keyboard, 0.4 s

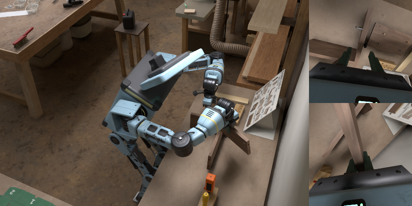R 359 1288 1151, 24 97 7, 82 -24 51, 18. L 269 1338 1363, 3 100 -3, 39 2 92, 52. Base. Camera 2312, -3 68 73, 100 5 0

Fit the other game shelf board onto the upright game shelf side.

R> a57 r10 w24 k5 q31 l2 x18 L> a3 f1 w2 i1 e2 j1
